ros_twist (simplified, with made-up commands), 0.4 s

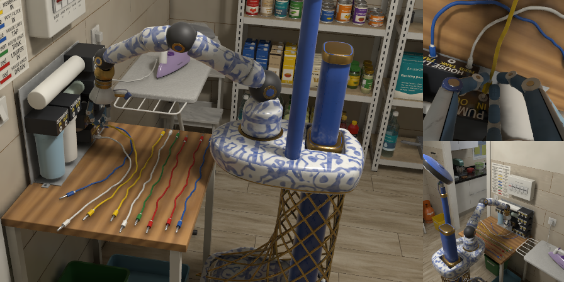R 648 19 137, 12 0 -99, 17 99 2, 13, tips 0 -16 146, 13 7 146, -10 8 145. Base. Camera -39 1747 1075, 14 -87 -48, -98 -18 4

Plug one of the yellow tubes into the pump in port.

twist: {linear: {x: 0.001, y: 0.000, z: -0.001}, angular: {x: 0.00, y: -0.03, z: 0.00}}
gripper: {position: 0.023}
thumb: {thumb_x: 0.000, thumb_y: 0.000, thumb_z: 0.000}
index: {index_x: 0.000, index_y: 0.000, index_z: 0.000}
middle: {middle_x: -0.012, middle_y: 0.003, middle_z: 0.004}
cmd_vel: {linear: {x: 0.000, y: 0.000}, angular: {z: 0.000}}
